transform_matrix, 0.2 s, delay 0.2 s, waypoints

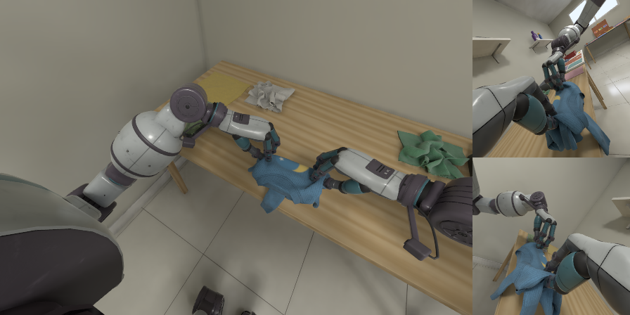R 510 -68 971, 20 40 -90, 40 80 44, 1, tips 20 43 154, 34 63 155, 7 66 156. L 514 90 968, 14 -41 -90, -27 86 -43, 0, tips 20 -46 154, 29 -66 156, 6 -65 155. Base. Head 26 54. Camera 199 31 1389, 52 25 -81, 44 -90 0
right matrix: -0.897 0.396 0.196 0.510 0.442 0.804 0.397 -0.068 -0.001 0.443 -0.897 0.971; gripper: 0.001; thumb: 0.020 0.043 0.154; index: 0.034 0.063 0.155; middle: 0.007 0.066 0.156
left matrix: -0.952 -0.275 0.136 0.514 -0.306 0.860 -0.408 0.090 -0.005 -0.430 -0.903 0.968; gripper: 0.000; thumb: 0.020 -0.046 0.154; index: 0.029 -0.066 0.156; middle: 0.006 -0.065 0.155
base: 0.000 0.000 0.000
head: 0.452 0.949

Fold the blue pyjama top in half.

right matrix: -0.895 0.398 0.203 0.510 0.447 0.805 0.390 -0.067 -0.008 0.440 -0.898 0.971; gripper: 0.000; thumb: 0.025 0.073 0.142; index: 0.029 0.044 0.146; middle: 0.007 0.053 0.150
left matrix: -0.953 -0.272 0.133 0.514 -0.303 0.858 -0.415 0.091 -0.001 -0.435 -0.900 0.968; thumb: 0.025 -0.078 0.141; index: 0.028 -0.042 0.146; middle: 0.007 -0.054 0.150
base: 0.000 0.001 0.000
head: 0.440 0.951
